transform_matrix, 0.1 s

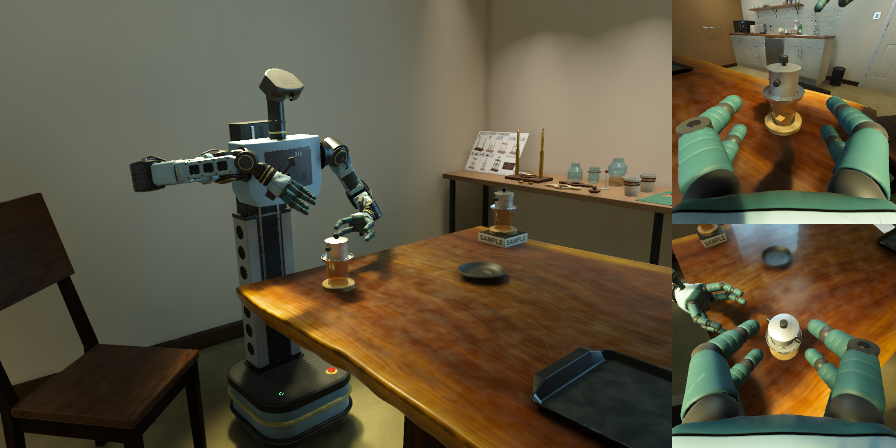R 418 -137 273, 48 62 -62, 79 -61 0, 49, tips 19 -33 131, 19 33 131, -19 33 131, -19 -32 131. L 387 56 137, 52 -85 -10, -85 -52 0, 88, tips 18 52 131, 19 -52 131, -19 -53 131, -19 52 131. Base. Camera 1710 -1025 609, -77 59 -25, 62 79 -5
right matrix: 0.374 0.794 0.480 0.418 0.492 -0.609 0.623 -0.137 0.787 0.003 -0.618 0.273; gripper: 0.049; thumb: 0.019 -0.033 0.131; index: 0.019 0.033 0.131; middle: -0.019 0.033 0.131; ring: -0.019 -0.032 0.131
left matrix: 0.054 -0.853 0.519 0.387 -0.086 -0.521 -0.849 0.056 0.995 0.001 -0.101 0.137; gripper: 0.088; thumb: 0.018 0.052 0.131; index: 0.019 -0.052 0.131; middle: -0.019 -0.053 0.131; ring: -0.019 0.052 0.131
base: 0.000 0.000 0.000

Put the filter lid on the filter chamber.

done
